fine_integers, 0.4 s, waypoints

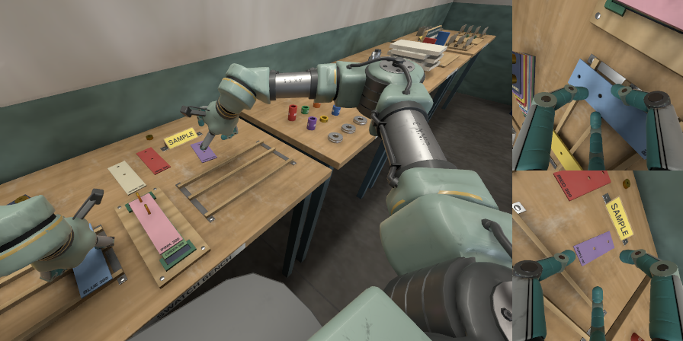R 646 -226 105, 61 15 -78, 57 -76 31, 71, tips 0 -44 147, 38 22 147, -38 22 146. L 495 142 36, 53 11 -84, -24 -93 -27, 42, tips 0 30 146, 20 -12 144, -28 -20 147. Base. Camera 97 -45 465, 63 -40 -67, -53 -85 0
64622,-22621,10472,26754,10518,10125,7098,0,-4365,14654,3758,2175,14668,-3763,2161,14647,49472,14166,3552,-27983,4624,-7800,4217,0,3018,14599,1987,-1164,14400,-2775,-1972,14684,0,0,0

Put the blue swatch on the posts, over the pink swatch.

64623,-22597,10477,26763,10451,10120,7141,0,-4389,14657,3785,2200,14672,-3849,2178,14650,49293,14246,4149,-27986,4648,-7920,2717,0,2516,14474,1891,-1112,14372,-1872,-1085,14328,-26,55,1
